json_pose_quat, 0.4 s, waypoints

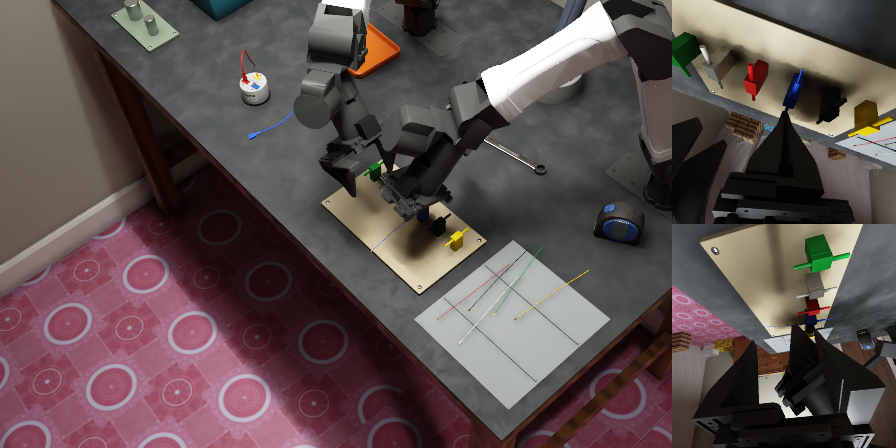R 440 -7 893, 0 59 -81, -100 0 0, 75. L 420 67 845, 48 -18 -86, 0 98 -20, 1. Camera 947 675 1933, -32 -50 -81, -77 63 -9
{"right": {"position": [0.440, -0.007, 0.893], "rotation": [0.218, -0.672, 0.673, 0.220], "gripper": 0.075}, "left": {"position": [0.420, 0.067, 0.845], "rotation": [0.248, -0.026, 0.963, -0.099], "gripper": 0.001}}

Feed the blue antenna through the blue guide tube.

{"right": {"position": [0.439, -0.007, 0.893]}, "left": {"position": [0.420, 0.067, 0.846], "rotation": [0.246, -0.027, 0.964, -0.097], "gripper": 0.007}}
